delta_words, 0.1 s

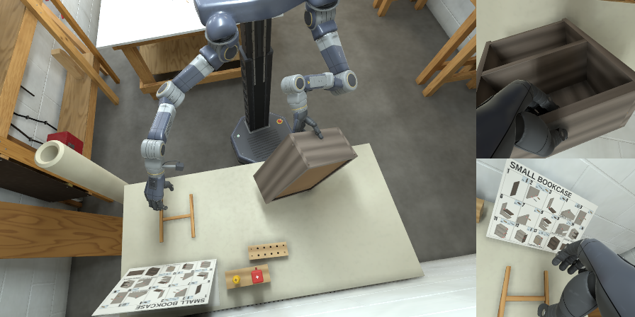R -363 956 251, 6 100 -4, -29 -2 -96, 62, tips 14 8 124, 21 86 126, 4 85 126, -12 86 122, -28 87 109. L 245 894 463, 68 20 -70, 43 -89 16, 8, tips 16 -32 124, 21 -55 125, 5 -55 125, -12 -56 120, -28 -55 110. Base. Camera 2031, -7 91 40, 100 8 0

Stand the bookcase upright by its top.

R away 1t500500501i500500500m500500500r500500500 L left 41 up 1 near 14 tipaway 2 cw 1 tipright 6 close 8t505450468i497529483m501516491r500503499l503506497 B500500500
